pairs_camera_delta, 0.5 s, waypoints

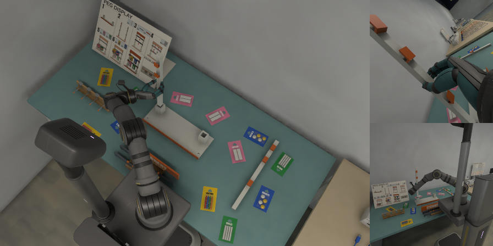R -113 -175 1640, 60 -71 37, 80 55 -24, 15, tips 13 26 105, 20 54 105, 6 53 105. Base. Camera 2453, 4 -43 -90

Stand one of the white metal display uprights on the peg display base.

position x=+0 y=+7 z=+13 grip=-14 thumb thumb_x=+2 thumb_y=+19 thumb_z=-7 index index_x=-1 index_y=-7 index_z=-3 middle middle_x=-1 middle_y=-12 middle_z=-5
